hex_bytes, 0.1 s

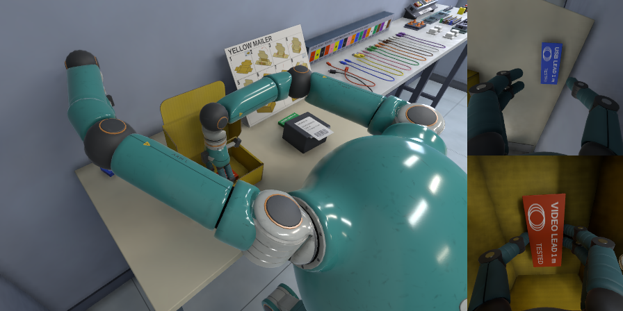R -47 624 558, 0 100 1, 62 1 -79, 47, tips 0 -31 145, 12 33 146, -12 33 146. L -370 526 632, 0 100 -1, -81 0 59, 68, tips 0 43 145, 12 -43 147, -12 -42 147. Base. Camera 1444, 0 68 73, 100 0 0

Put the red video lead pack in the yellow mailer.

8058037ED800800800BEF8007C881280083180C80082C8087FC81C8A5800800800751800800800800800800800800800800800800
